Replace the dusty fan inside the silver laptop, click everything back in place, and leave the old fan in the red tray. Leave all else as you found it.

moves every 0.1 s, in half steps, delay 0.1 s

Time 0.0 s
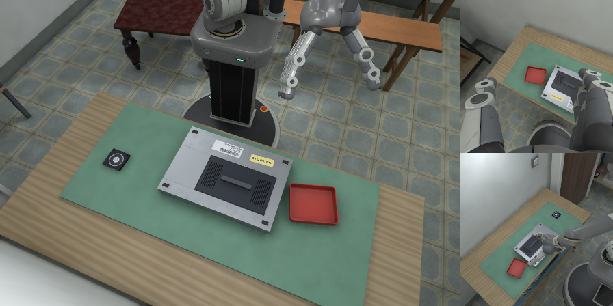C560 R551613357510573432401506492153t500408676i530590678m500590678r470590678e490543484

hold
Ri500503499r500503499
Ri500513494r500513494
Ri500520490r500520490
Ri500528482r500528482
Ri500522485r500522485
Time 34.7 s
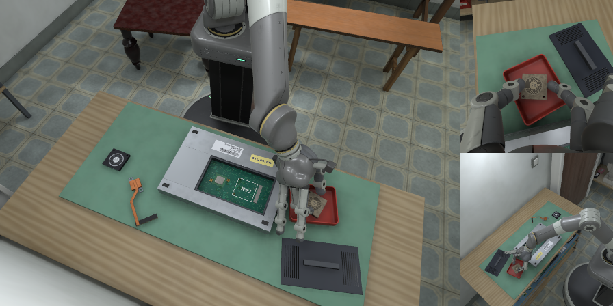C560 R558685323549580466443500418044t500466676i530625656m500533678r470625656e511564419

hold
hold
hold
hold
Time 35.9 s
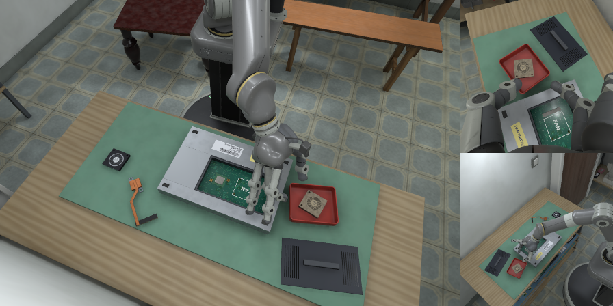C560 R538672327542581458429500430057t500459676i530625657m500539678r470625657e505554433

R397502527502528501500
R399504526502526501500
R399504524502526501500
R397504525502528501500
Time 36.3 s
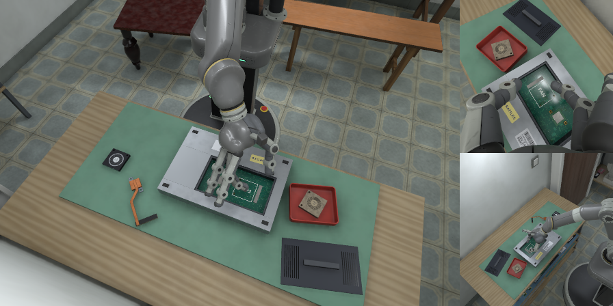C560 R515673333532581451416500446057t500459676i530625657m500539678r470625657e500550440

R397502527502528501500e490494522
R397502527502528501500
R401504524502528499500
R399504524502528501500
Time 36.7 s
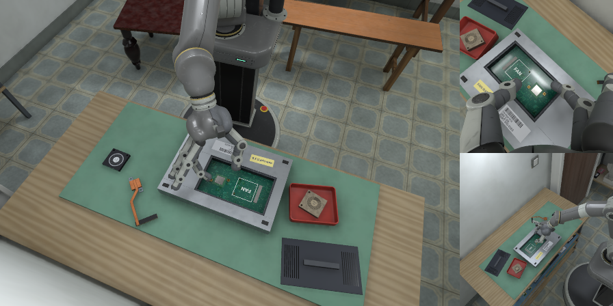C560 R492674339520582447406501466057t500459676i530625657m500539678r470625657e496549445

R397504525502528501500
R399502526502528501500
R399504526502528501500
R397504525502528501500
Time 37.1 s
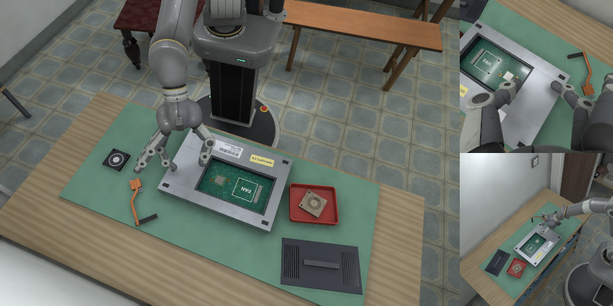C560 R469674344509583445401501486058t500459676i530625657m500539678r470625657e493548447

R399502524502528501500
R399502524502528501500
R397504525502528501500
R399504524502528501500
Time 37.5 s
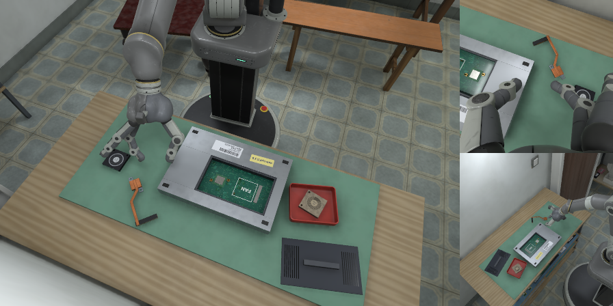C560 R446675350497584446400501508058t500459676i530625657m500539678r470625657e489548445

R398502523502528501500
R401506524501528502500e489512470
R414524520501524502500
R434540517502518501500
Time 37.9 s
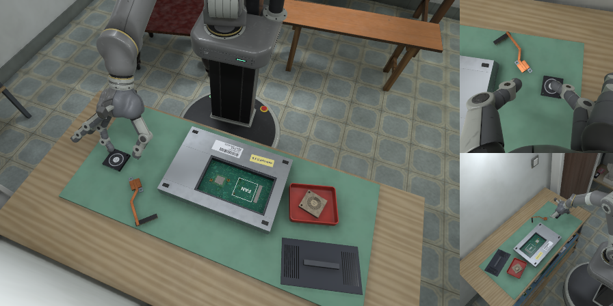C560 R423676355485584448404501529058t500459676i530625657m500539678r470625657e486551440

R461544509501510502500
R487538504501504502500
R499526502
R500516500
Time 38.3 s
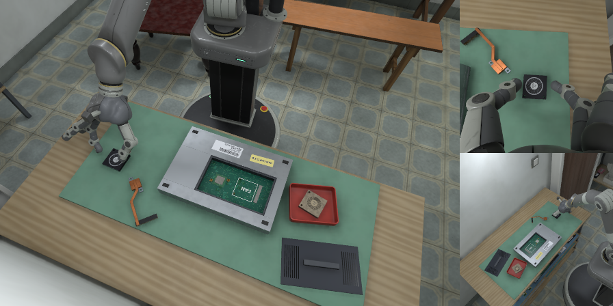C560 R413685357481585451407500537058t500459676i530625657m500539678r470625657e482555432

R500512500
R502510499
R502506499
hold
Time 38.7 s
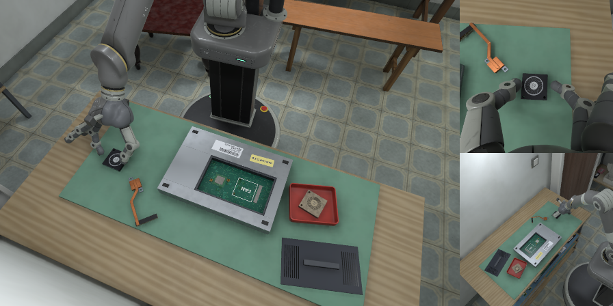C560 R414688357480585451407500537058t500459676i530625657m500539678r470625657e480556431

hold
R501510502t500504500m500495500
R502518506t500512500m500488500
R501514504500502500500m500487500
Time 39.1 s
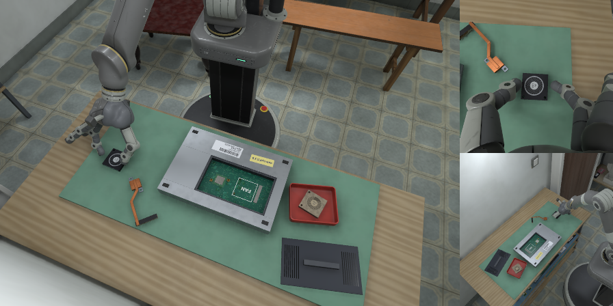C560 R414689357480585451407500537057t500459676i530625657m500539678r470625657e480556430

Rt500512500m500487500
Rt500503499m500495498
Rt500512496i500495504m500480493r500497503
Rt500515495i500493506m500475490r500493506
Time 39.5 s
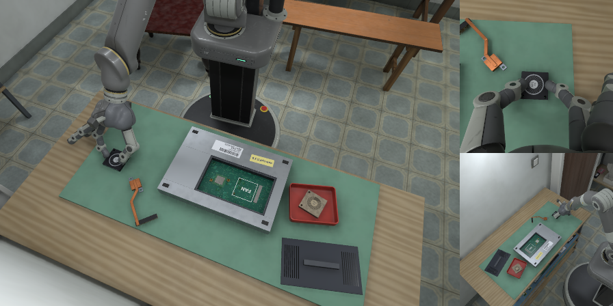C560 R414691358480585451407500538035t500470676i530625657m500528679r470625657e479557430

Ri500493506r500493506
Ri500492506r500492506
Ri500492506r500492506
Ri500492506r500492506
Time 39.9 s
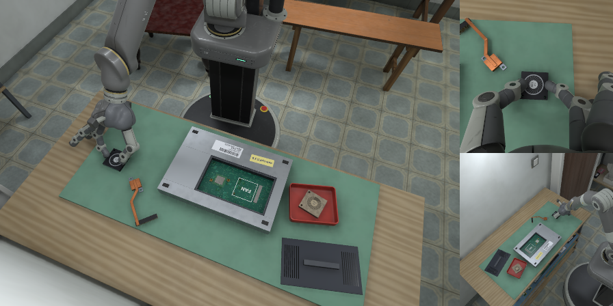C560 R414691358480585451407500538035t500470676i530617663m500527678r470618663e479557430

Ri500492505r500492505
Ri500492505r500492505
Ri500492505r500492505
R500498500i500492505r500492505
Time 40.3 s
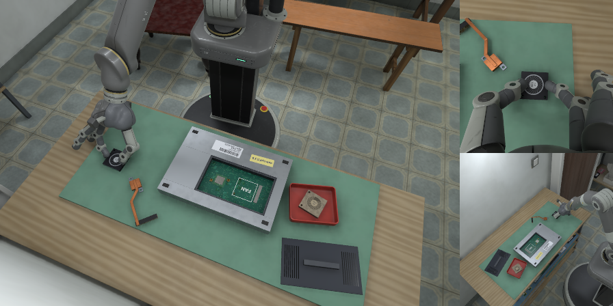C560 R414691358480585451407500538035t500470676i530607670m500527678r470608670e479557430

R500488500i500492504r500493504
R500474500
R500460500
R500454500i500497501r500498500
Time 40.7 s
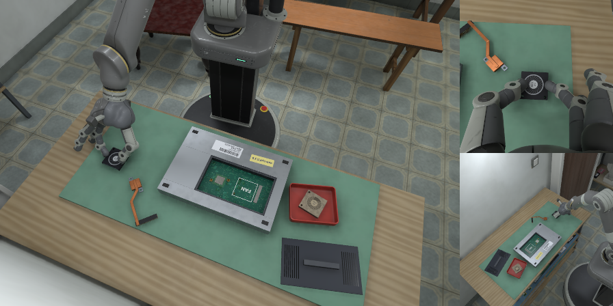C560 R414688358480585451407500538035t500469676i530598675m500527678r470600675e480555431

R500460500
R500472500r500498501
R500484500r500497501
hold
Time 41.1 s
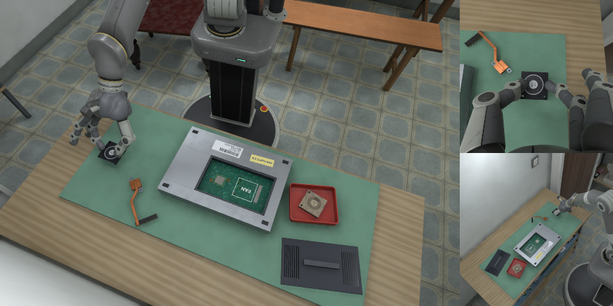C560 R414680358480585451407500538035t500469676i530595676m500527678r470597675e484553436

hold
hold
Ri500515492r500515492
Ri500519489r500520489
Ri500519488r500519488
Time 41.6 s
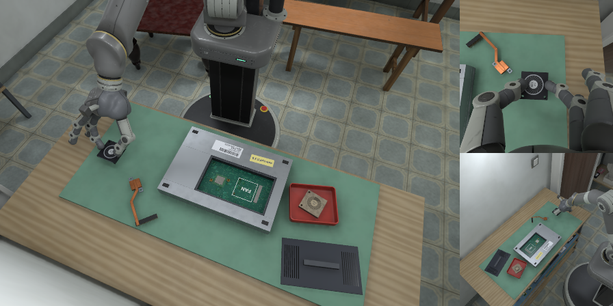C560 R414679358480585451407500538035t500469676i530597675m500527678r470597675e484552437

Ri500518487r500518487
Ri500513490r500514489
Ri500510492r500509493
Rr500506495
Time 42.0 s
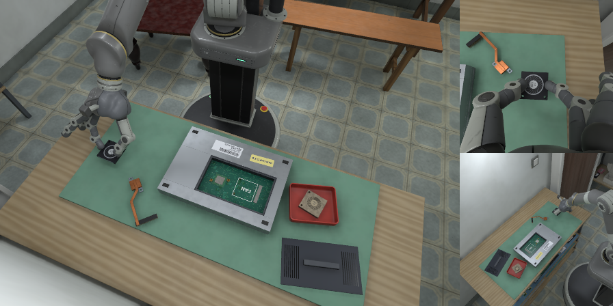C560 R414679358480585451407500538035t500469676i530621660m500527678r470621660e484552437

hold
hold
R515498496500492500500
R531498491500484500500
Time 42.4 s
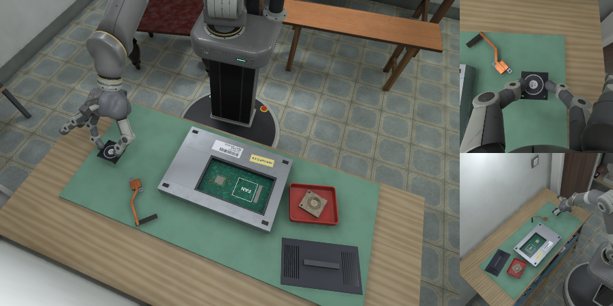C560 R414679358480585451407500537035t500469676i530626656m500527678r470626655e484552437

R548498486500476500500
R564496482499470498500
R571496480499466498500
R574496481500464500500
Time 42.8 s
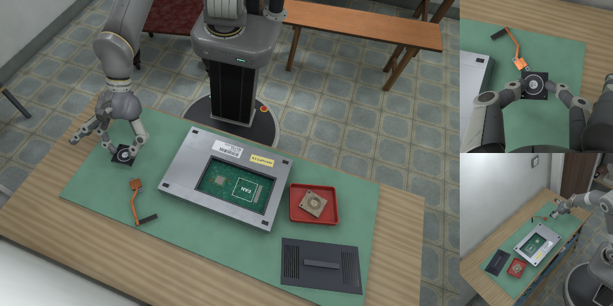C560 R426678355490585448402500518035t500469676i530626656m500527678r470627655e484551439

R573496479500464500500
R575496479499464498500
R575496479499464498500
R573496479500462500500
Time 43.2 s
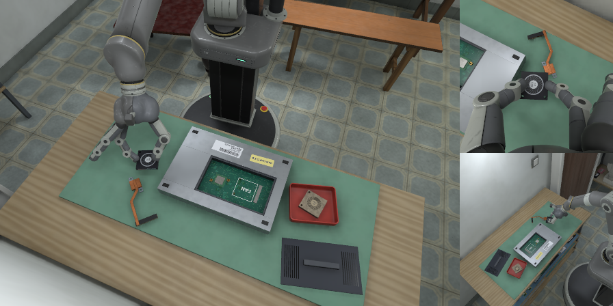C560 R443678350505585447400500491035t500469676i530626656m500527678r470627655e485550441

R573496479500462500500
R575498479499464498500
R575496477499464498500
R575496477500464500500
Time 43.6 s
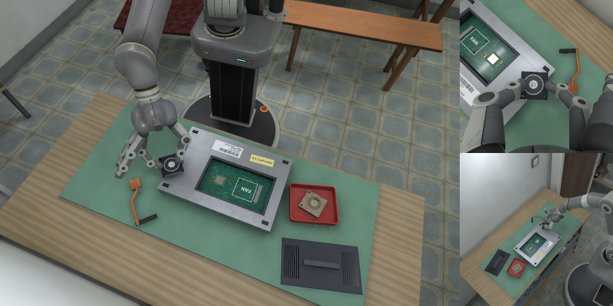C560 R460677346519585451407500463035t500469676i530626656m500527678r470627655e486551440

R573496479500464500500
R573496479499464498500
R575496477499464498500
R575496477500464500500
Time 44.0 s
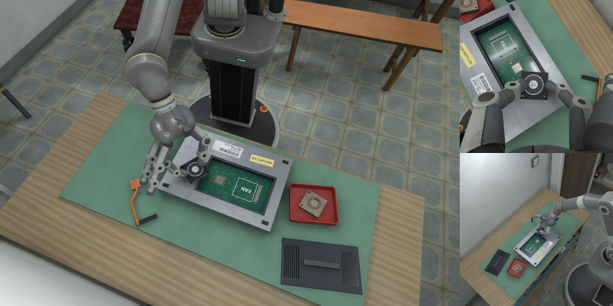C560 R477676341532585458421500439035t500469676i530626656m500527678r470627655e488552437

R575496477500464500500
R575496479500464500500
R575496477499464498500e517516470
R575496477499466498500
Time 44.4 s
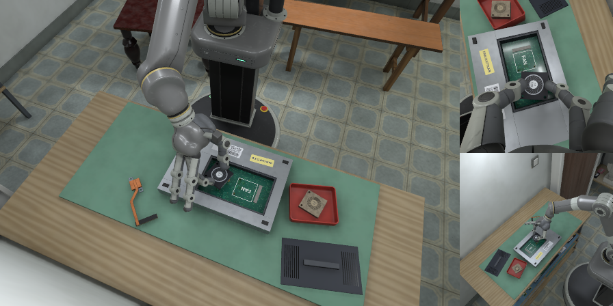C560 R494675336542585468441499419035t500469676i530626656m500527678r470627655e490554432

R571500478500468500500
R562504483500470500500
R544510487499478498500
R525518493499488498500
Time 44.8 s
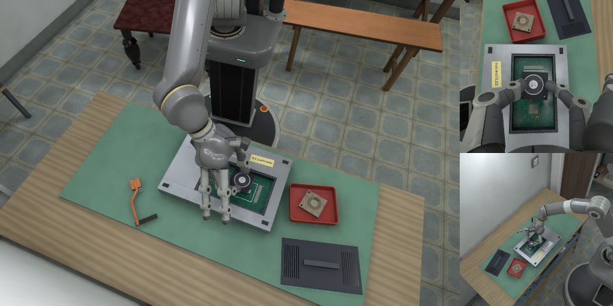C560 R508676332549585479462500408035t500469676i530626656m500527678r470627655e493558425

R507516496500496500500
R502514499
R500512500
R498510501
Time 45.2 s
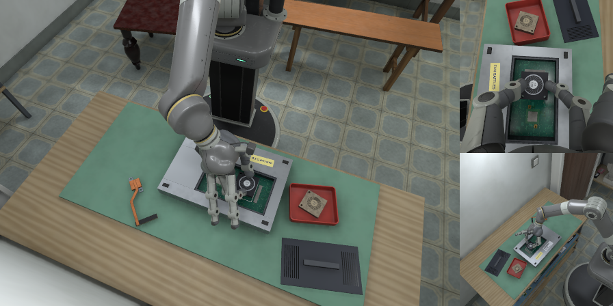C560 R510679331549585481465500406035t500469676i530626656m500527678r470627655e493561421

R498506501
hold
hold
hold
R502516501
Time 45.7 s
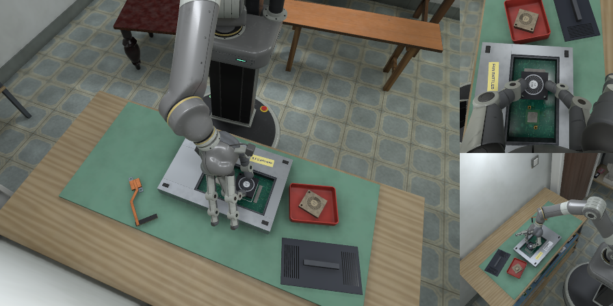C560 R510680331549585481465500406035t500469676i530626656m500527678r470627655e493561421

R502530501
R500530500
R498520501
R501510502
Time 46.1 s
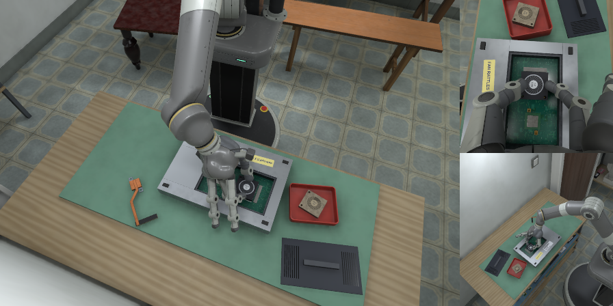C560 R510686331549585481465500406035t500469676i530626656m500527678r470627655e493563418

R500504500
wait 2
R500498500t500508498m500487496
Rt500501500m500499500
R500496500t500498500m500502500
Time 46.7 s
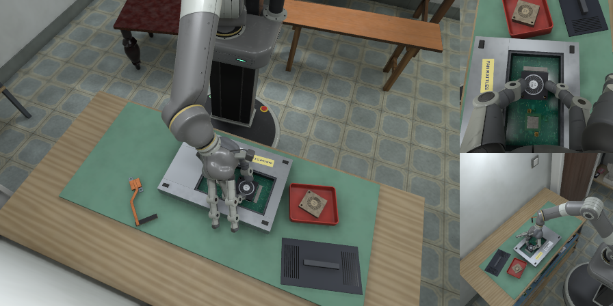C560 R510687332549585481465500407035t500469676i530626656m500527678r470627655e492563418

Rt500497500m500503500
Rt500496500m500504500
Rm500504500r500499501
Ri500499501
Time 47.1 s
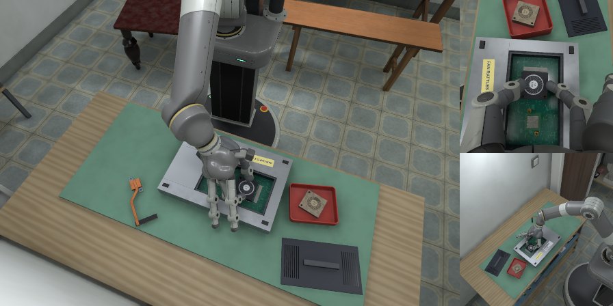C560 R511686332549585481465500407039t500467676i530626656m500530678r470627655e492563418

hold
R500496500t500504500m500495500r500499501
R498480501t500505500r500499501
R494460502500502500500
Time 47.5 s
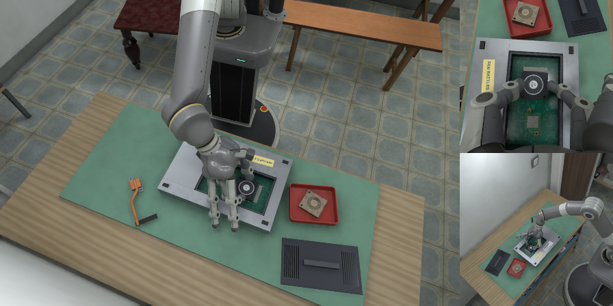C560 R510685332549585481465500406040t500467676i530625657m500530678r470625656e492563418

R474444503499508498500t500505500m500496500
R450440506498514499500t500503499i500499501m500495498r500499501
R423460507497520497500t500511497i500495505m500483495r500494505
R407486508497526497500t500503499i500499500m500496499r500499500
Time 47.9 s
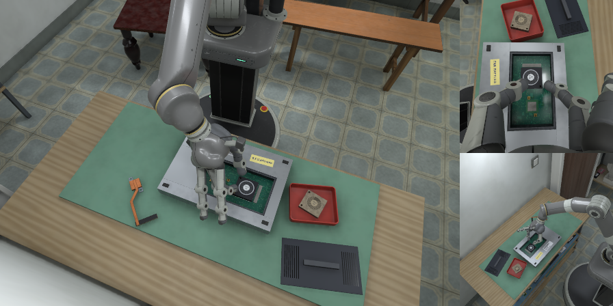C560 R503674332548584476457499410029t500472675i530624657m500524677r470625657e491558425

R398504508496528495500t500509498i500496503m500488497r500495504
R399504510496528495500t500497502i500503497m500508503r500503497
R397504512497528497500r500503498
R397504510497530497500
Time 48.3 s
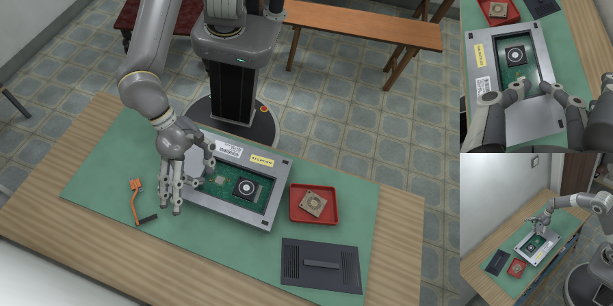C560 R480674334545582464439498421018t500477675i530622659m500518676r470622659e485557428

R399506510497530497500e477502500
R399506510497528497500e479504498
R401504509497528497500
R399506510495530497500
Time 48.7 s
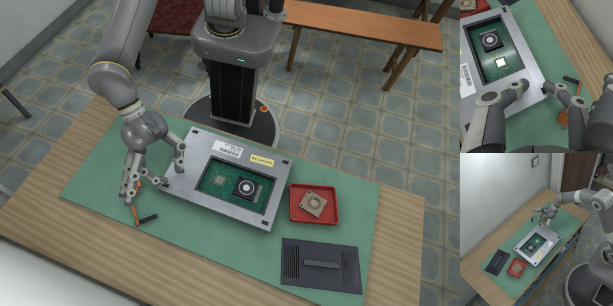C560 R458675336538580453423499436027t500474676i530624657m500524678r470625657e479557429

R401508509495530495500
R407512508497526497500
R425530507498520499500
R449548504498516499500
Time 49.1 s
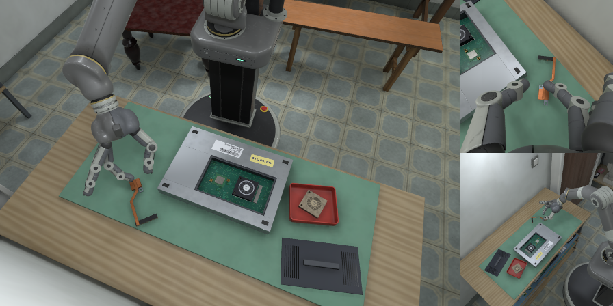C560 R436677337530577444412500453027t500474676i530624657m500524678r470625657e472559428

R473546501498510499500
R490536501
R501524502
R500514500
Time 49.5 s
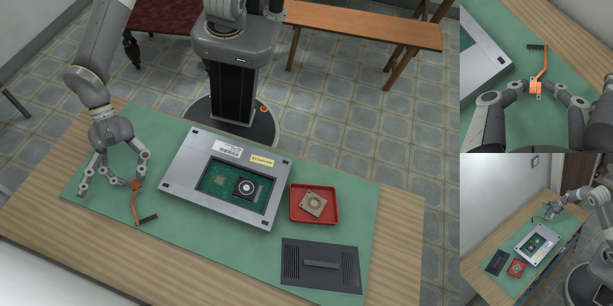C560 R431686338527576441409500458027t500474676i530624657m500524678r470625657e467564423

R500512500
R500510500
R500506500
hold
